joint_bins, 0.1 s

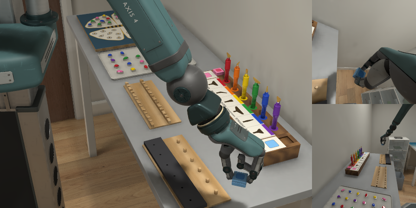R joints -70 56 91 -5 0, 267 612 135, 1 2 -100, 35 94 2, 14, tips 15 25 124, 15 63 126, 7 45 64. Torso joints 776. Base. Camera 924 417 747, -84 3 -55, 4 100 -1

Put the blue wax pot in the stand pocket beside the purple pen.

128 128 127 128 128 0 128 128 128 128 128 128 128 128 128 128 130 128 128
